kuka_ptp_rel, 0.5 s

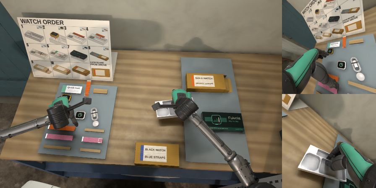R joints 90 67 -74 111 60 -69 47, 576 -265 77, 1 -1 -100, 100 0 1, 0, tips 14 41 124, 16 52 126, 6 45 63, -10 41 57, -21 40 52. L joints 99 51 -79 122 56 -105 97, 507 178 107, 0 -1 -100, -83 -56 1, 96, tips 15 13 123, 21 -105 124, 4 -106 126, -12 -107 122, -28 -105 102. Torso joints 172. Base. Camera 186 -154 907, 47 4 -88, 6 -100 -2

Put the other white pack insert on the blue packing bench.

R: PTP_REL {A1 0.71, A2 -10.53, A3 -1.81, A4 10.20, A5 -7.69, A6 -10.99, A7 17.91}
R: SET_little({little_x -0.5, little_y 1.2, little_z -1.0})
L: PTP_REL {A1 -0.07, A2 0.00, A3 -0.04, A4 -0.02, A5 -0.05, A6 0.06, A7 0.01}
